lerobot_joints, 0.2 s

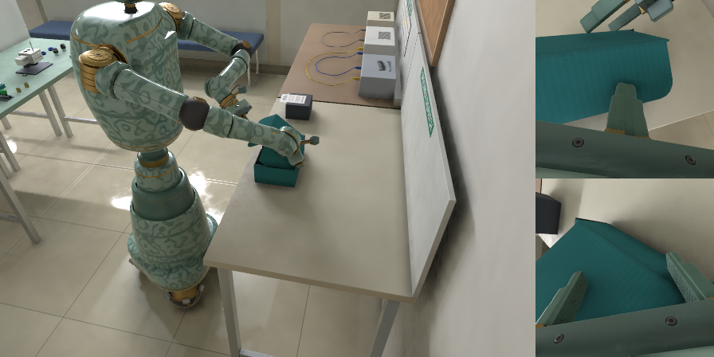R joints 81 12 -112 38 -43 60 -50, 606 -40 107, 4 71 -70, 52 -61 -59, 92. L joints 66 24 -97 120 33 -89 -73, 444 -18 162, 72 -35 -61, -43 -90 0, 0. Torso joints 380. Base. Camera 772 -1173 919, -18 75 -63, 98 22 -2
{"right_j1.pos": 81.1, "right_j2.pos": 12.0, "right_j3.pos": -111.7, "right_j4.pos": 38.4, "right_j5.pos": -42.6, "right_j6.pos": 60.0, "right_j7.pos": -50.0, "right_grip.pos": 84, "left_j1.pos": 66.4, "left_j2.pos": 23.8, "left_j3.pos": -96.6, "left_j4.pos": 119.8, "left_j5.pos": 32.5, "left_j6.pos": -89.1, "left_j7.pos": -72.7, "left_grip.pos": 0, "t1.pos": 379.9, "forward.pos": 0.0, "left.pos": 0.0, "turn_left.pos": 0.0}

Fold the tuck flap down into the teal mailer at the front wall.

{"right_j1.pos": 80.7, "right_j2.pos": 12.0, "right_j3.pos": -111.6, "right_j4.pos": 38.6, "right_j5.pos": -42.6, "right_j6.pos": 59.5, "right_j7.pos": -50.0, "right_grip.pos": 84, "left_j1.pos": 66.3, "left_j2.pos": 23.7, "left_j3.pos": -96.6, "left_j4.pos": 119.7, "left_j5.pos": 32.5, "left_j6.pos": -89.1, "left_j7.pos": -72.6, "left_grip.pos": 0, "t1.pos": 379.9, "forward.pos": 0.0, "left.pos": -0.1, "turn_left.pos": 0.0}
